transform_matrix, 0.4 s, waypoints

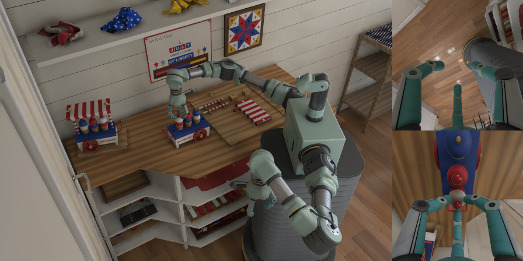R 610 -313 185, 0 0 -100, 5 100 0, 28, tips 0 -22 147, 19 11 147, -19 11 146. L 304 337 278, 0 0 -100, 42 -91 0, 60, tips 0 38 147, 33 -18 146, -33 -19 147. Base. Camera 496 1109 1395, 1 -73 -68, -100 2 -4
right matrix: -0.999 0.049 0.000 0.610 0.049 0.999 -0.002 -0.313 0.000 -0.002 -1.000 0.185; gripper: 0.028; thumb: 0.000 -0.022 0.147; index: 0.019 0.011 0.147; middle: -0.019 0.011 0.146
left matrix: 0.905 0.425 0.002 0.304 0.425 -0.905 -0.002 0.337 0.001 0.003 -1.000 0.278; gripper: 0.060; thumb: 0.000 0.038 0.147; index: 0.033 -0.018 0.146; middle: -0.033 -0.019 0.147
base: 0.000 0.000 0.000

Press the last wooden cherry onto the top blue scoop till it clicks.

right matrix: -1.000 0.023 -0.001 0.607 0.023 1.000 -0.002 -0.314 0.001 -0.002 -1.000 0.218; gripper: 0.029; middle: -0.019 0.011 0.147
left gripper: 0.035; thumb: 0.000 0.023 0.147; index: 0.022 -0.013 0.146; middle: -0.022 -0.012 0.147
